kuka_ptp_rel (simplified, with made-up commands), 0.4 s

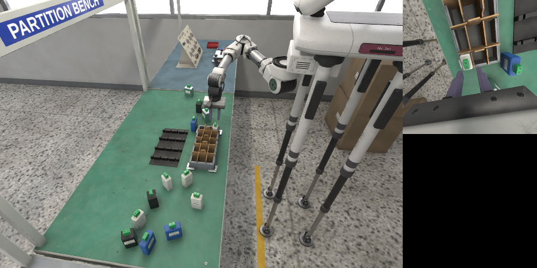R joints 52 103 -92 137 -82 79 -14, 556 93 127, 0 0 -100, 99 14 0, 31. Torso joints 651. Base. Camera 321 1067 852, 24 -73 -64, -96 -29 -2

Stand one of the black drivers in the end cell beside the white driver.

PTP_REL {A1 10.23, A2 -0.61, A3 0.87, A4 -9.50, A5 1.41, A6 2.41, A7 -16.64}
